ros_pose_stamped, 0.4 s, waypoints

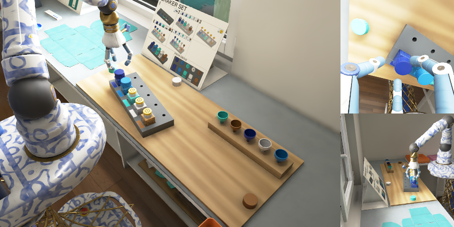R 453 244 133, 0 0 -100, -21 -98 0, 53, tips 0 -34 146, 30 17 147, -29 18 147. Base. Camera -40 -661 798, 47 55 -69, 75 -66 -2
pose: {position: {x: 0.4527, y: 0.2438, z: 0.1333}, orientation: {x: 0.994, y: -0.106, z: 0.000, w: 0.001}}
gripper: {position: 0.0528}
thumb: {thumb_x: 0.0000, thumb_y: -0.0343, thumb_z: 0.1464}
index: {index_x: 0.0301, index_y: 0.0172, index_z: 0.1470}
middle: {middle_x: -0.0293, middle_y: 0.0177, middle_z: 0.1467}
base: {forward: 0.0000, left: 0.0000, turn_left: 0.000}

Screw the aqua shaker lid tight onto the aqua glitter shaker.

pose: {position: {x: 0.4697, y: 0.3049, z: 0.1226}, orientation: {x: 0.958, y: 0.285, z: 0.002, w: -0.003}}
gripper: {position: 0.0530}
index: {index_x: 0.0300, index_y: 0.0172, index_z: 0.1471}
middle: {middle_x: -0.0290, middle_y: 0.0185, middle_z: 0.1468}
